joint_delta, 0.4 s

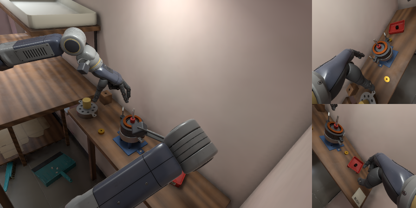R joints 21 37 -4 82 26 -89 -34, 578 -283 153, 0 0 -100, 92 40 0, 23, tips 15 21 124, 15 73 125, 7 44 74, -10 40 66, -21 39 60. L joints 21 53 -55 76 39 -70 5, 610 63 156, 0 0 -100, -87 50 0, 96, tips 15 12 123, 24 -104 125, 6 -106 125, -10 -40 66, -22 -39 59. Torso joints 650. Base. Camera 268 -427 587, 63 51 -59, 70 -70 16

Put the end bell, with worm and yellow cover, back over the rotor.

R500501500500500499501500t499500500i500500500m500500500r500500499l500500500 L627407475585380490606500t500500500i500498500m500499500r500500500l500500500 B500500500
